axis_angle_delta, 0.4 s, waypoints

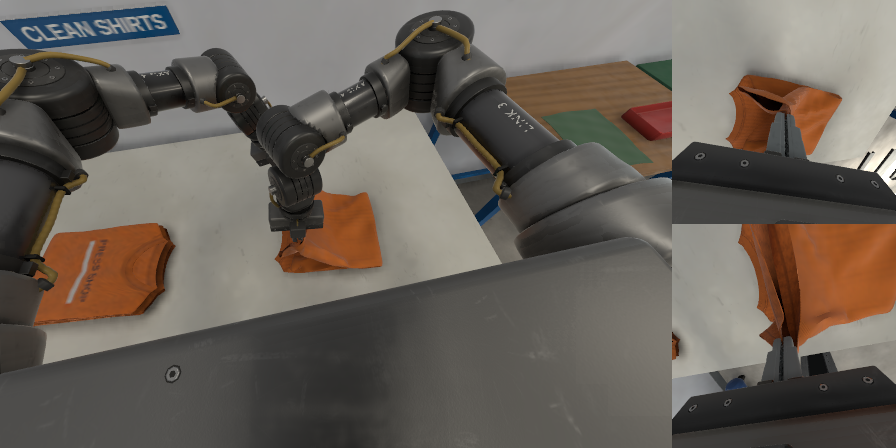R 376 29 196, -1 13 -99, -6 -99 -13, 2. L 587 19 195, -2 -28 -96, -7 -96 28, 2. Base. Head -12 62. Camera 113 -13 728, 46 -10 -88, -21 -98 0

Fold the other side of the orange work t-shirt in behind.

right position: 0.4 -3.1 3.0; rotation: 0.72 0.69 0.03 0.4; gripper: 0.2
left position: 0.4 -3.1 3.0; rotation: -1.00 0.03 0.05 2.6; gripper: 0.1
base: 0.0 0.0 0.0
